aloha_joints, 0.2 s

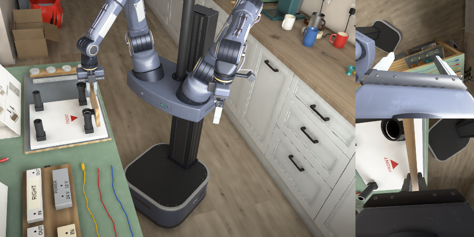R joints -49 34 -52 114 10 45 118, 407 -177 1002, 0 1 -100, -84 55 0, 16. L joints 20 0 0 89 -19 84 101, 355 417 1196, 0 0 -100, 87 50 0, 110. Torso joints 583. Base. Camera 1200 806 1879, -65 -42 -63, -60 79 9
[0.348, -0.003, 0.006, 1.558, -0.326, 1.470, 1.764, 1.00, -0.854, 0.590, -0.908, 1.982, 0.168, 0.782, 2.066, 0.14, 0.583, 0.000, 0.000, 0.000]

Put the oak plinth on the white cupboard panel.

[0.348, -0.003, 0.006, 1.558, -0.326, 1.469, 1.764, 1.00, -0.844, 0.601, -0.900, 1.985, 0.175, 0.769, 2.061, 0.00, 0.583, 0.000, 0.000, 0.000]
